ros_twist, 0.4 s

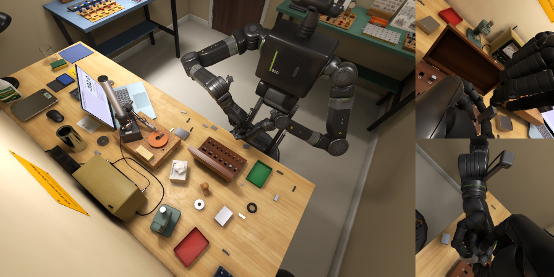R 391 -54 987, -2 -1 -100, -20 98 -1, 10, tips 15 29 124, 16 65 125, 7 44 74, -10 40 66, -22 39 59. L 384 -62 939, 17 -96 -21, -92 -23 30, 3, tips 17 -33 106, 19 -59 108, 6 -44 66, -10 -42 59, -21 -41 53. Base. Camera 926 139 1712, -45 -29 -84, -59 80 4

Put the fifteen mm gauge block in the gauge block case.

right_twist: {linear: {x: -0.006, y: -0.003, z: -0.038}, angular: {x: 0.01, y: -0.01, z: 0.00}}
right_gripper: {position: 0.006}
right_thumb: {thumb_x: 0.000, thumb_y: 0.010, thumb_z: 0.000}
right_index: {index_x: 0.000, index_y: -0.006, index_z: 0.000}
right_middle: {middle_x: 0.000, middle_y: 0.000, middle_z: 0.000}
right_ring: {ring_x: 0.000, ring_y: 0.000, ring_z: 0.000}
right_little: {little_x: 0.000, little_y: 0.000, little_z: 0.000}
left_twist: {linear: {x: 0.000, y: 0.000, z: 0.000}, angular: {x: 0.00, y: 0.00, z: 0.00}}
left_gripper: {position: 0.001}
left_thumb: {thumb_x: 0.000, thumb_y: 0.000, thumb_z: 0.000}
left_index: {index_x: 0.000, index_y: 0.000, index_z: 0.000}
left_middle: {middle_x: 0.000, middle_y: 0.000, middle_z: 0.000}
left_ring: {ring_x: 0.000, ring_y: 0.000, ring_z: 0.000}
left_little: {little_x: 0.000, little_y: 0.000, little_z: 0.000}
cmd_vel: {linear: {x: 0.000, y: 0.000}, angular: {z: 0.000}}
